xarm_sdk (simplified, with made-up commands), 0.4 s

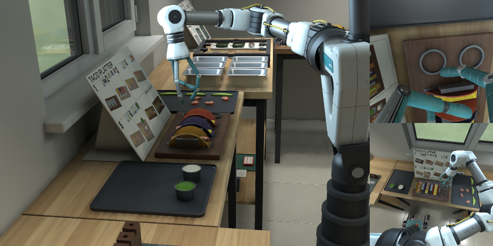R 489 -372 88, -12 11 -99, -74 65 17, 61, tips 0 53 154, 19 11 199, -31 17 200. Camera 385 1229 614, 6 -93 -36, -100 -5 -4
arm.set_servo_cartesian([489.5, -372.0, 88.1, 170.3, 0.2, -131.5])
arm.set_gripper_position(297)
arm.move_thumb(0.0, 52.9, 154.4)
arm.move_index(19.4, 11.2, 199.0)
arm.move_middle(-30.8, 17.5, 199.6)

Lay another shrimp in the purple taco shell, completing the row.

arm.set_servo_cartesian([479.7, -516.4, 54.5, 170.2, -0.4, -104.6])
arm.set_gripper_position(295)
arm.move_thumb(0.0, 53.0, 154.2)
arm.move_index(19.5, 11.2, 199.0)
arm.move_middle(-30.3, 17.1, 200.3)
